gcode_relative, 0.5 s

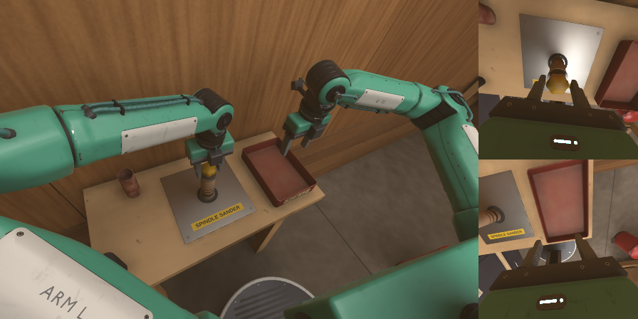R 494 -37 199, 1 0 -100, 20 -98 0, 68. L 505 209 142, 1 0 -100, 16 -99 0, 51. Base. Camera 161 296 638, 57 -28 -77, -29 -95 13

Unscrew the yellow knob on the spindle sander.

T2 G91 G1 X0.5 Y0.0 Z0.1 A-0.2 B0.0 C-59.2 S51.0
